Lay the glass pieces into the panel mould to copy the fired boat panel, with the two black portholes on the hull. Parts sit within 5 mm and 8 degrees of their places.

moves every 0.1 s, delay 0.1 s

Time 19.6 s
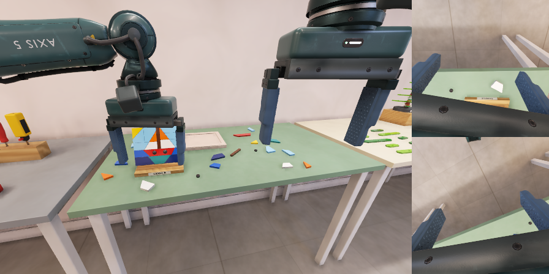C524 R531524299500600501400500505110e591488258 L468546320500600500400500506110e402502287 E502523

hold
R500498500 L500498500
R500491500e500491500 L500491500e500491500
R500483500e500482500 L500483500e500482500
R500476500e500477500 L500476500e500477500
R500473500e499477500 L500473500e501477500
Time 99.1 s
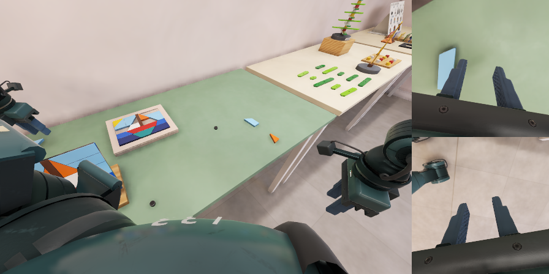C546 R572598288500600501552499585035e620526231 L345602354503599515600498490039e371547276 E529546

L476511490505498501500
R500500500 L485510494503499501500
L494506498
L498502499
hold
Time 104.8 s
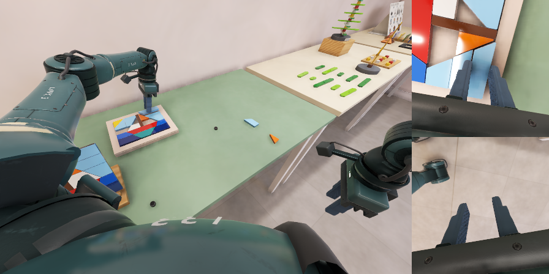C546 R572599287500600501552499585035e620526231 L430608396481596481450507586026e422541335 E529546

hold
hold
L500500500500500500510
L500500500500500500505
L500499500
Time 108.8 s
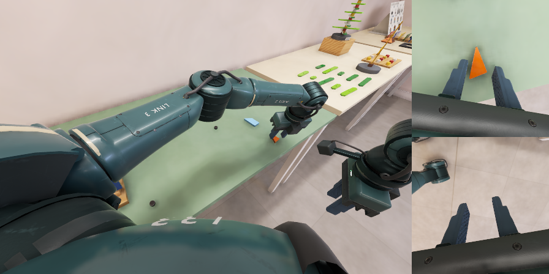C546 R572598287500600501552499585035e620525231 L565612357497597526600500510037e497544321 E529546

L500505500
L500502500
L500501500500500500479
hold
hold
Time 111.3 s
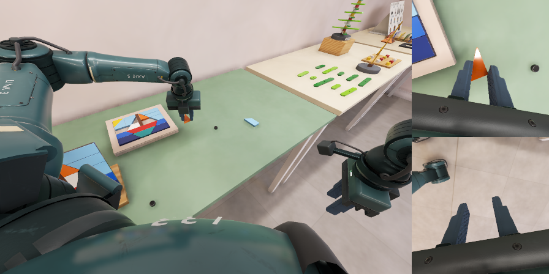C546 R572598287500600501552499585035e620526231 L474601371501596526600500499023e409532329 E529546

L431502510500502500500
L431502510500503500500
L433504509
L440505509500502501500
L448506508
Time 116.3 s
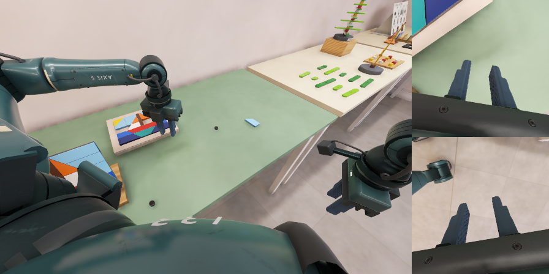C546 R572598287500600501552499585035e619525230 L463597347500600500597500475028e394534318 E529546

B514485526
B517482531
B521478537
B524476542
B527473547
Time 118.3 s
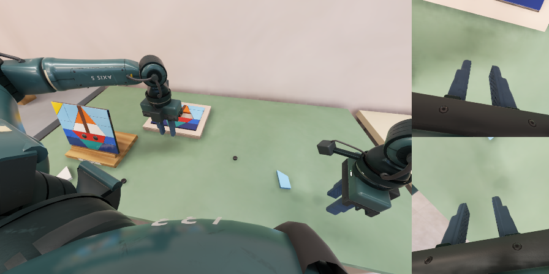C546 R572598287500600501552500585035e617525228 L463597347500600500597500475028e393534320 E529546

B530470552
B527472549
B525475544
B522478539
B519480534
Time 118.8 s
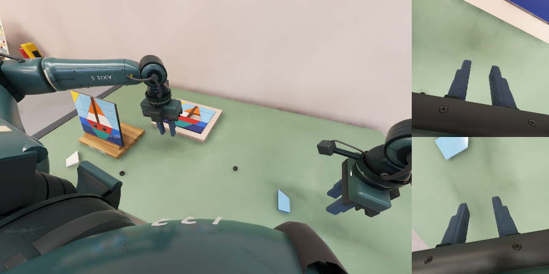C546 R572598287500600501552500585035e619525231 L463597346500600500597500475028e394534318 E529546

B516483529
B513486524
B510490518
B506493512
B503497506
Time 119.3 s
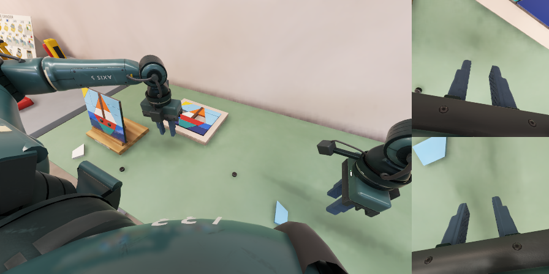C546 R572598287500600501552500585035e619525230 L463597346500600500597500475028e394534318 E529546

hold
hold
hold
hold
R507495500 L507499495500500500515
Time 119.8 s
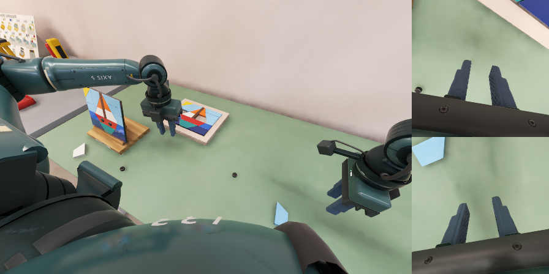C546 R572598287500600501552499585035e619525231 L463597347500600500597500475028e394534318 E529546

R515491499 L515498489500501500500
R521488499 L525499482500502500500
R524488499 L533501476500502500500
R525489499 L541503470500503500500
R526489499 L547503465500503500500e541491526
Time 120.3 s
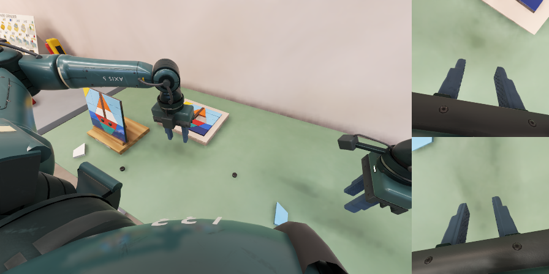C546 R581592287500600501552499585035e621525225 L474597338500600500596500473043e400533323 E529546

R526488499 L551503462500503500500e549490527
R525487499 L551504462500503500500e554493525
R525487499 L551505462499503500500e558495522
R525487499 L551504463499503499500e562496516
R525488499 L550504463500503499500
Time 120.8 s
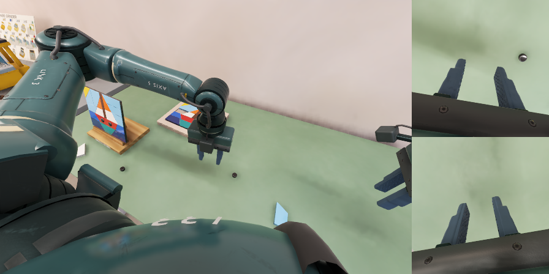C546 R595586286500600501552499585035e623524217 L501600318500600500595500467043e427529336 E529546

R524489499 L551505462500504500500
R521493499 L550505463500504500500
R516498499 L551506462499503499500
R508501499 L550507462499503499500
R503501500 L548508464500503499500
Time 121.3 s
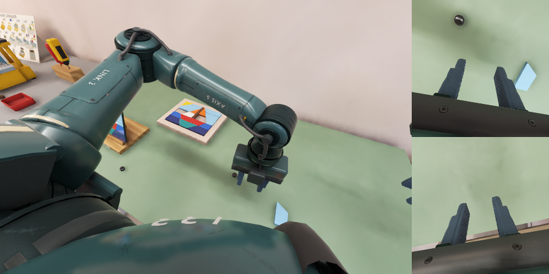C546 R605582286500600501552499585035e623524212 L527602298500600500592500462043e462530337 E529546

L541509469500503500500e550505482
L533510476
L522510484500501499500
L513510491500501499500
L506506496
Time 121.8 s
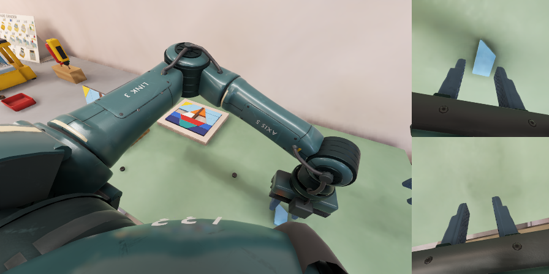C546 R606583286500600501552499585035e623525212 L544607284500600500591500458043e486534329 E529546

hold
hold
hold
hold
L500505501
L500511501
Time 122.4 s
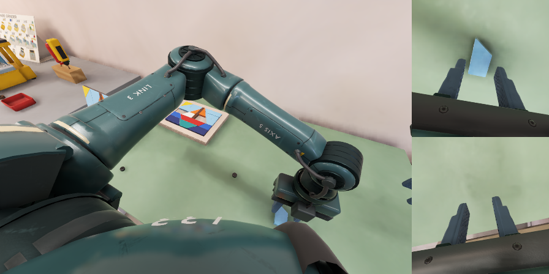C546 R606583286500600501552499585035e623525212 L545608284500600499591500458043e487535328 E529546

L500513500
L500512500
L500509500
L500506500
hold
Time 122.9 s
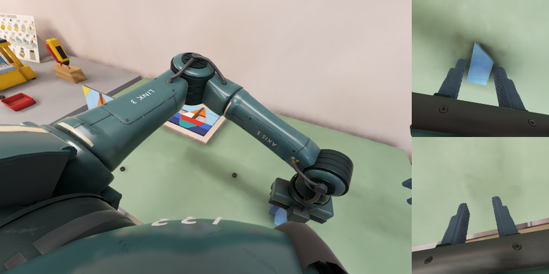C546 R606583286500600501552499585035e623525212 L545614284500600499591500458043e488538328 E529546

L501501500500500500479
hold
L500500500
hold
L500498500
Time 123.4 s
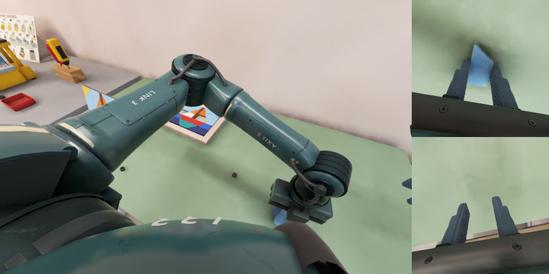C546 R606583286500600501552499585035e623525212 L546615284500600499591500458030e488539327 E529546

L500492500
L498485502500501500490
L492482511500505500500
L484483523500510500500
L475485535500515500500
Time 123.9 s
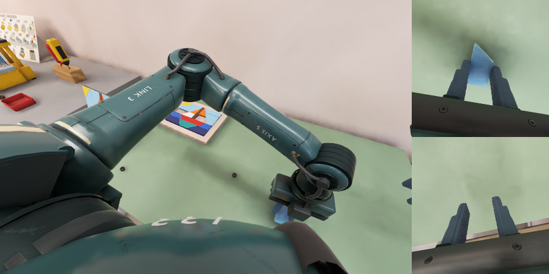C546 R606583286500600501552499585035e623525212 L544610286500600500589500455030e486536329 E529546

L468488544500519500500
L464490551500521500500
L463492553500522501500
L462493554500524501500
L461495553500524500500e446496504
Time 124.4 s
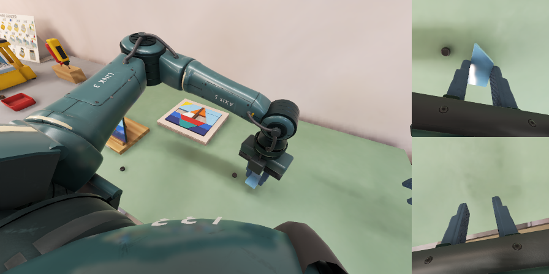C546 R606583286500600501552499585035e623525212 L530604306501600499573499431030e461532338 E529546

L462496553500523500500e451496500
L462496554501523500500
L462497553501524501500
L463498552500524500500
L463499552500523500500
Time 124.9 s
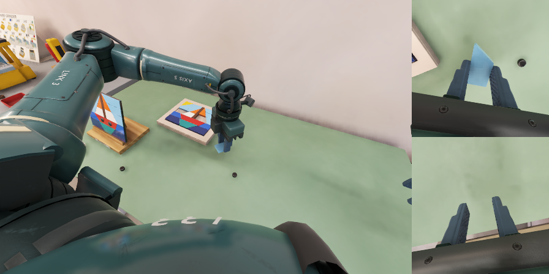C546 R606582286500600501552499585035e623525212 L508601337500600500534500406030e435531338 E529546

L463500552501523500500
L463500552501523500500
L463501552500523500500e487501496
L463502551500523501500
L464503551501523500500
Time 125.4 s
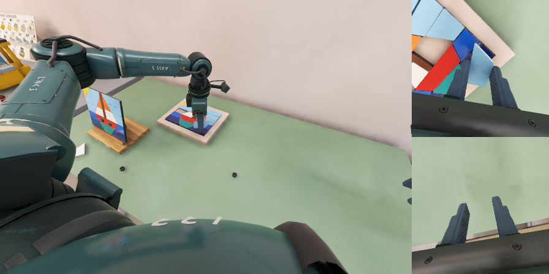C546 R606582286500600501552499585035e623525212 L489601365500600499493499400030e422533335 E529546

L465505549501522500500
L468505545501521500500
L474505538501518500500
L480506530501514500500
L486507520501510501500
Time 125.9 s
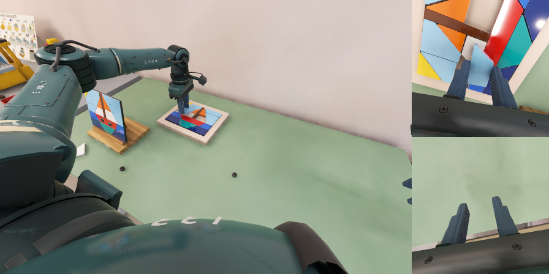C546 R606582286500600501552499585035e623525212 L471603390500600499457500410030e422536335 E529546

L491507513500506501500
L497505506500503500500
L500502502
hold
hold
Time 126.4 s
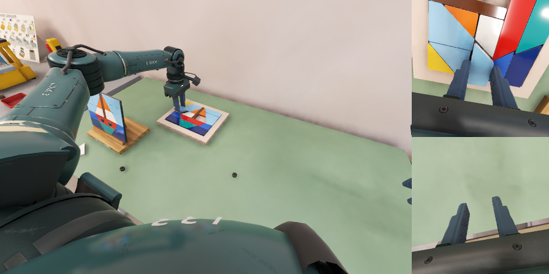C546 R606582286500600501552499585035e623525212 L467606396500600500448500415030e425538336 E529546

L500501500
L501502500
L501503500
L501503500
L500505500
L500507500
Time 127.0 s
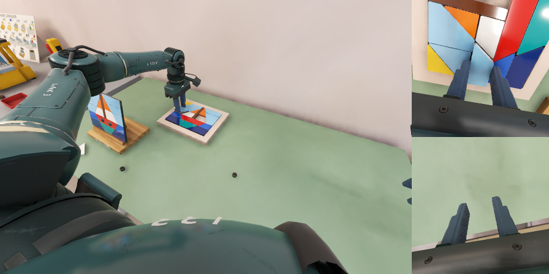C546 R606582286500600501552499585035e623525212 L467607396500600500448500415030e425539336 E529546

L500506500
hold
hold
L500504499499500500510
L500504499499500500505
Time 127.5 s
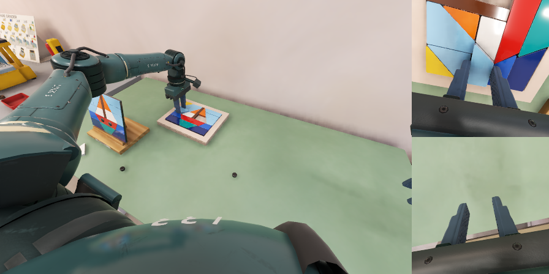C546 R606582286500600501552499585035e623525212 L468609397499600500448500415030e426539336 E529546

L500500500
L499491500
L499483500500499499514
L497474499500495499500
L492466497499490498500
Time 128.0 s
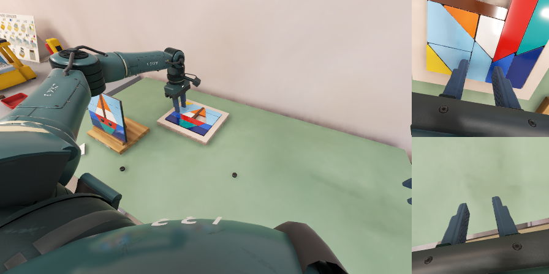C546 R606582286500600501552499585035e623525212 L467606396500600499448499414040e425538336 E529546

L483458492497482496500e479483492
L474454487497475495500e469480486
L467455482497471494500e461485481
L464459478498469494500
L462463476499468494500
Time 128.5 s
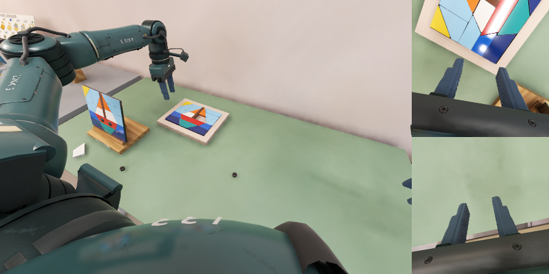C546 R606582286500600501552499585035e623525212 L457585391508600497481499402049e412530330 E529546

L459467474500467495500
L458472473500467495500
L457476472501466495500
L455482470502465496500
L454487469502465496500
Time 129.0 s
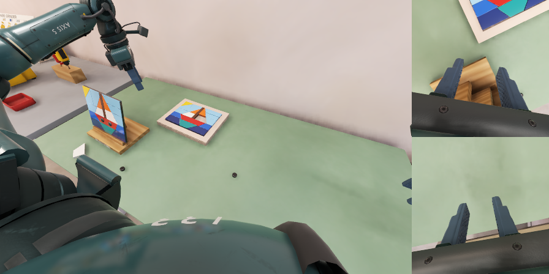C546 R606582286500600501552499585035e623525212 L438569379517598505535499406049e388533312 E529546

L453493469503464496500
L452499469504463497500e477527453
L453507470504464498500e483531454
L453514470504464498500
L455523472504464499500
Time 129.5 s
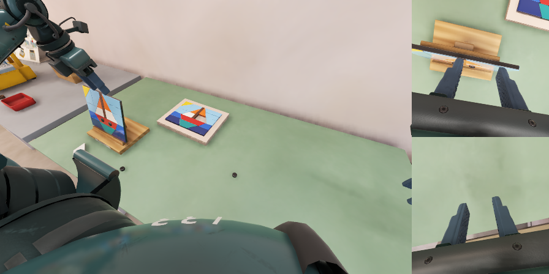C546 R606582286500600501552499585035e623525212 L413565363515596523585500447049e374547288 E529546

L456530473504465500500
L459537476505467500500e499522450
L462544478505468501500e503522453
L467549483504472501500e506521460
L472551486504476501500e508517467
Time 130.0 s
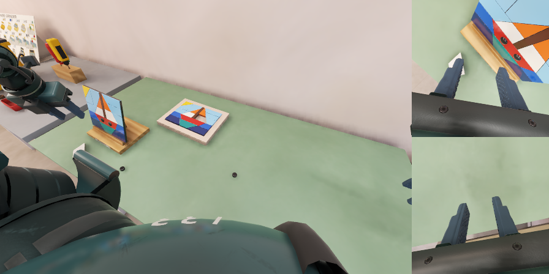C546 R606582286500600501552499585035e623525212 L388582348495593537599500514049e372559261 E529546

L479547491503482501500e507513476
L486540494502487501500e506510485
L493530497501493501500e504507492
L497520499500497501500e502505496
L499510500
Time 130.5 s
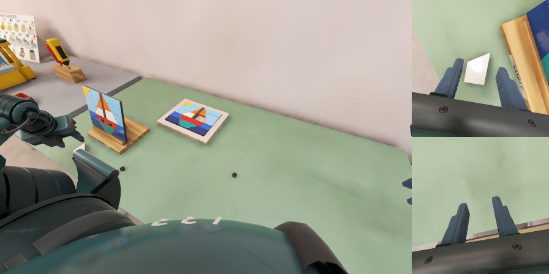C546 R606582286500600501552499585035e623525212 L378605344482591538590499543049e375566250 E529546

hold
hold
hold
L500505500500499500500
L500510500
L500512500
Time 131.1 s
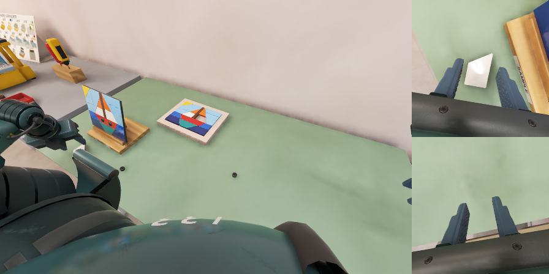C546 R606582286500600501552499585035e623525212 L378608344481591538590500544049e376567250 E529546

L500511500e499496498
L500509500e497492498
L500506500e496490499
hold
L499500500501500500479
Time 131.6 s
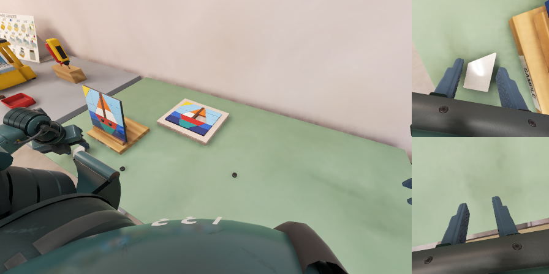C546 R606582286500600501552499585035e623525212 L378613344481591538590500544049e375565249 E529546

hold
hold
hold
L500499500
L501492500
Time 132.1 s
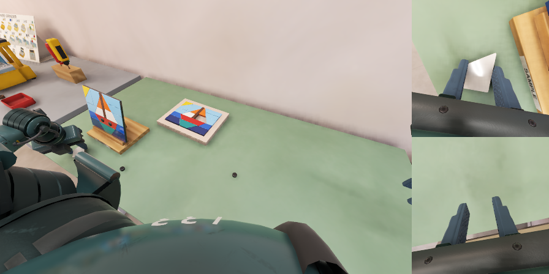C546 R606582286500600501552499585035e623525212 L378613344481590539590500544036e375564249 E529546

L502484499500501500490
L510477495500506500500
L520473492500512501500e500495493
L535471490500520501500e500495492
L548470490500528500500e500496495
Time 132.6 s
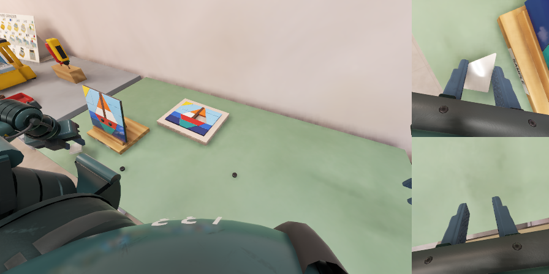C546 R606582286500600501552499585035e623525212 L382604342484590540593500537036e374562247 E529546

L558471491500534500500e498494502
L564473494500537500500e496493512
L567477499500539500500e494492526
L568481503499540500500e492490538
L569485507499541500500e493487550
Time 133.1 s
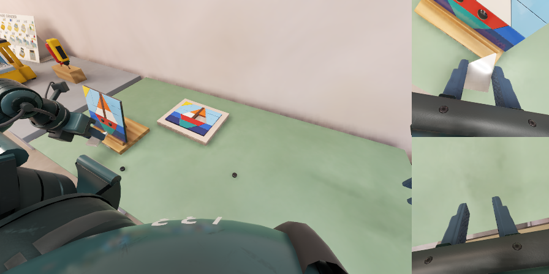C546 R606582286500600501552499585035e623525212 L412590338509590542597501477036e373559251 E529546

L569488511499542500500e497483561
L567493516499541500500e502479567
L565497521499541500500e510472573
L562500526499540500500
L560504530500538500500
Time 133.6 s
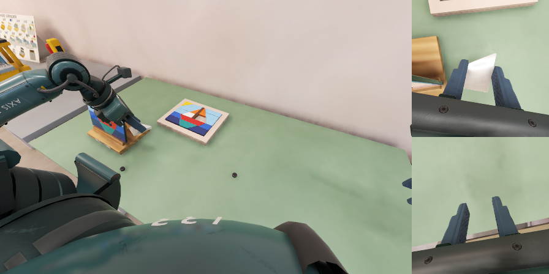C546 R606582286500600501552499585035e623525212 L447585344533591523555501417036e373548283 E529546

L557508535500537500500
L552511537500535500500
L548515541501534500500e553476558
L543518542501532499500
L537520543501528499500
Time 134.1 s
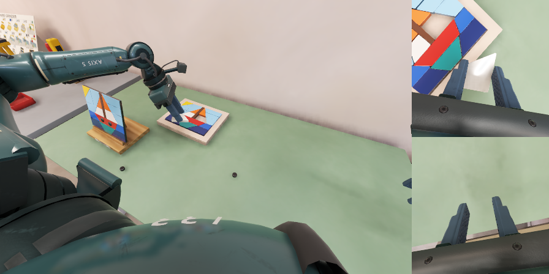C546 R606582286500600501552499585035e623525212 L476589361539592496491499400036e395533319 E529546

L531523541500524499500
L523524535500519499500
L516522527501514499500
L508519518501509499500
L503515510
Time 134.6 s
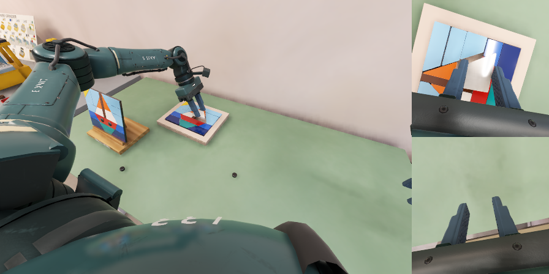C546 R606582286500600501552499585035e623525212 L491601379536591479451499413036e423536335 E529546

L500509505500501500500
hold
hold
L500500500
hold
L500503500
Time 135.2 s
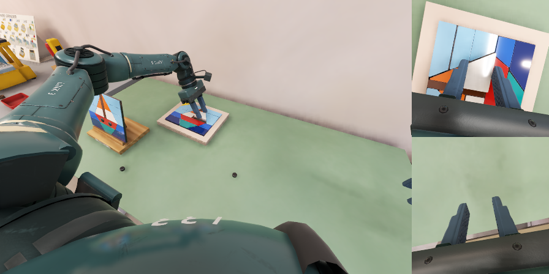C546 R606582286500600501552499585035e623525212 L492605382535591478448500415036e428538337 E529546

L500506500
L500508500
L500508500
L500505500
L500502499
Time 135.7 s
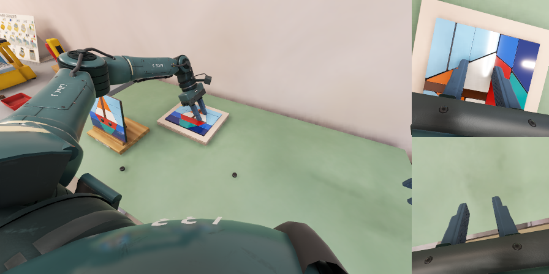C546 R606582286500600501552499585035e623525212 L492608382535591478448500415036e428540337 E529546

hold
L500500500500500500510
L500500500500500500505
L500499500
L500492500
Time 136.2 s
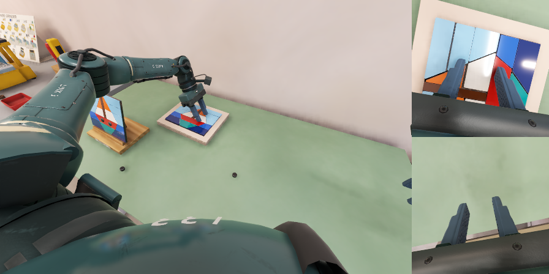C546 R606582286500600501552499585035e623525212 L492608382535591478448500415041e428540337 E529546

L501485498500501500487
L505483487501504502500
L510484474502508504500e495482498
L516489460504513506500e495480497
L520493449506516508500e498483498
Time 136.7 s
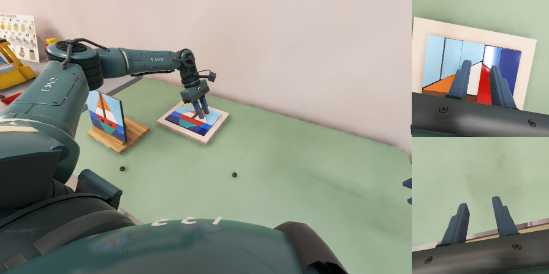C546 R606582286500600501552499585035e623524212 L495601375530593478441500419028e426535336 E529546

L524497442507518509500
L525500438508519508500
L526502436509520508500
L526504436509520507500
L525507439509519506500e536487504
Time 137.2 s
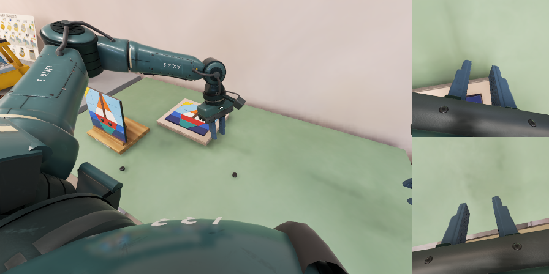C546 R606582286500600501552499585035e623525212 L508601343510598486417500443028e430527336 E529546

L523509444509518505500e540489503
L519510454507515504500e539491501
L515511462506512503500e534496500
L510511475504508501500e523501500
L507511485502505500500e516503500
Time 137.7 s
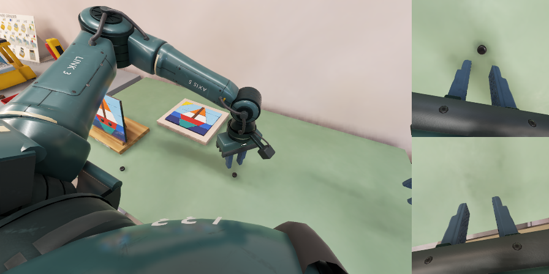C546 R606582286500600501552499585035e623525212 L517605319500600498406499467028e449522337 E529546

L503507494e508502500
Le502501500
hold
hold
L500506500
L500512500
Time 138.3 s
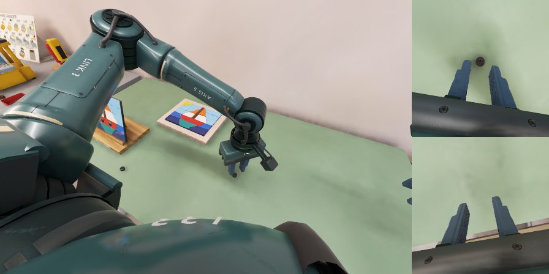C546 R606582286500600501552499585035e623525212 L519608315500600500404500471028e453523337 E529546

L499516500
L500514501
L500510500
L500506500
hold
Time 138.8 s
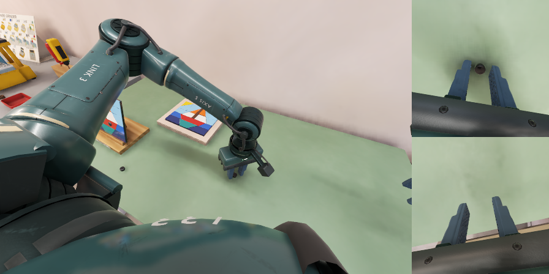C546 R606582286500600501552499585035e623525212 L518614315500600499404500471028e455527338 E529546

L500501500500500501481
hold
L500500500500500500500
hold
L500499500
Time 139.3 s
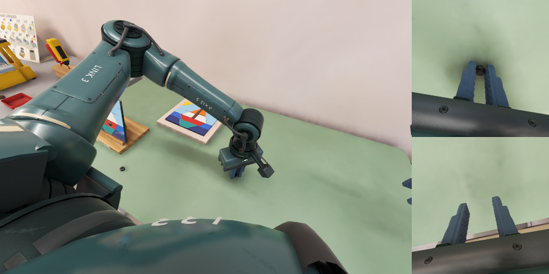C546 R606582286500600501552499585035e623525212 L518615315499600499404499471015e455527338 E529546

L500492500
L499484502
L494479511
L487478522
L479480536
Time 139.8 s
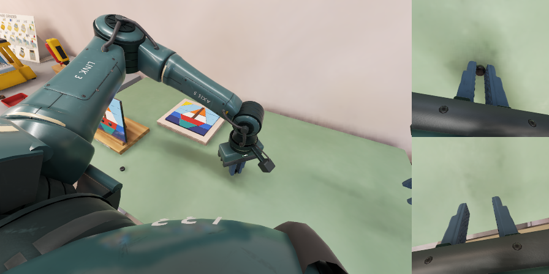C546 R606582286500600501552499585035e623525212 L517610317500600500404500471014e452524338 E529546

L474483546
L470487553e463498496
L468491555e467499495
L467495556
L468497556
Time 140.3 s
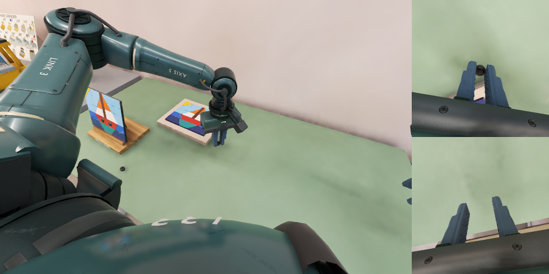C546 R606582286500600501552499585035e623525212 L504602341500600499404500471014e433523336 E529546

L468500555
L470503553
L474506545
L479507536
L487509524
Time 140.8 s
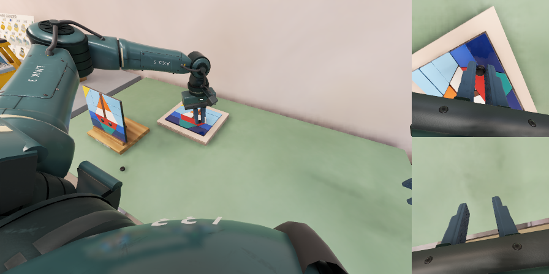C546 R606583286500600501552499585035e623525212 L488602369500600499404499471014e425527335 E529546

L493510515
L497507506e503500501
L499502502
hold
hold
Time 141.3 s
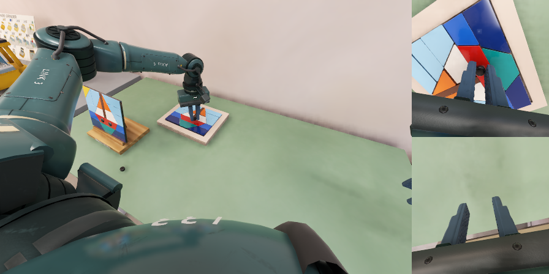C546 R606583286500600501552499585035e623525212 L484606377499600500404499471014e426529336 E529546

L500505499
L501508499
L500509499
L500506500
hold
